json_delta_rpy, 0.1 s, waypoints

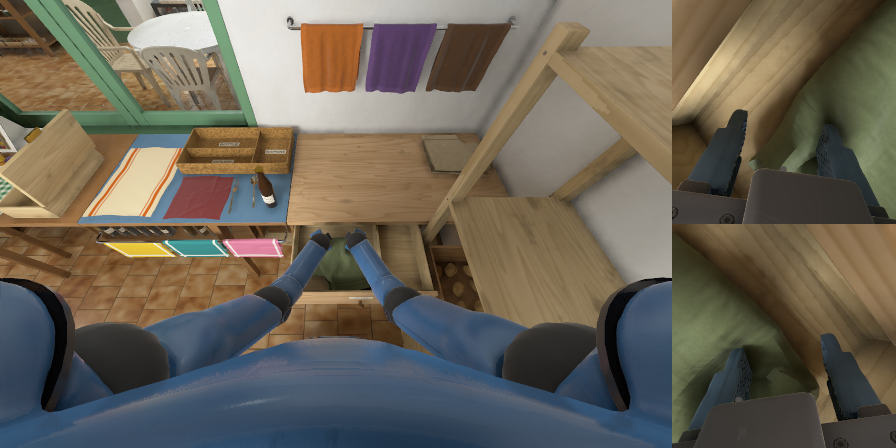R 600 -86 706, 51 -4 -86, 72 -53 45, 60. L 595 64 706, 51 3 -86, -72 -53 -45, 60. Base. Head 0 58. Camera 100 0 1638, 53 0 -85, 0 -100 0

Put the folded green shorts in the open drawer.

{"right": {"position": {"x": -4.9, "y": 0.5, "z": 9.4}}, "left": {"position": {"x": -5.4, "y": -0.4, "z": 9.7}, "rotation": {"roll": -0.1, "pitch": 0.2, "yaw": 0.0}, "grip": 0.64}, "base": {"forward": -0.2, "left": 0.0, "turn_left": 0.0}, "head": {"pan": -0.2, "tilt": -0.1}}
